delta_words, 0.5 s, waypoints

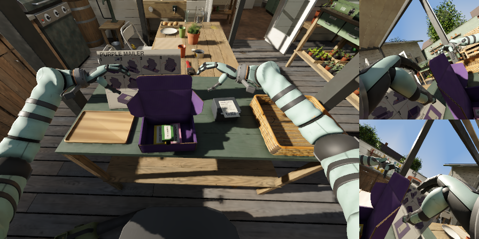R 97 313 444, -75 66 1, -59 -67 45, 64, tips 13 1 104, 18 77 105, 4 77 105. L -214 311 427, 74 66 9, -54 68 -49, 64, tips 13 -1 105, 18 -77 105, 3 -78 105. Base. Head 0 45. Camera 578, 0 78 63, 100 0 0

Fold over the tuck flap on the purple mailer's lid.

R left 63 down 4 near 6 tipaway 2 ccw 3 tipright 1 close 1t500500500i500501500m500501500 L right 63 down 4 tipaway 2 cw 3 tipleft 1 close 1t501500500i500499500m500500500 B500500500 E501500
